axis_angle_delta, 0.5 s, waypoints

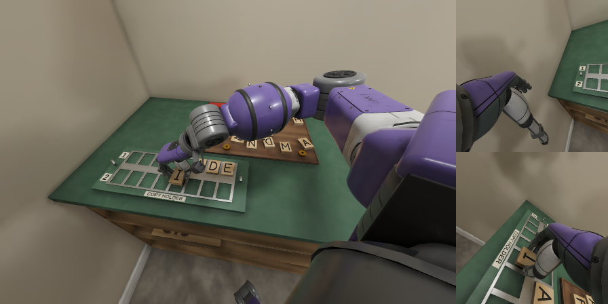R 454 -105 62, 5 1 -100, 78 62 5, 35, tips 15 22 124, 24 71 126, 6 72 125, -11 43 56. L 525 251 247, 0 0 -100, -100 0 0, 96, tips 15 12 123, 21 -106 124, 4 -106 125, -13 -107 122. Base. Head -40 47. Camera 153 -51 447, 52 -44 -73, -64 -76 0

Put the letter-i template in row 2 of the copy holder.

right position: 0.0 1.4 -0.7; rotation: 0.00 0.00 1.00 2.0; gripper: 2.0; thumb: 0.2 2.0 -0.5; index: -0.1 -1.1 -0.3; middle: 0.0 -1.0 -0.3; ring: 0.0 0.0 0.0
left position: 0.0 0.0 0.0; rotation: -0.91 -0.36 -0.21 0.1
base: 0.0 0.0 0.0
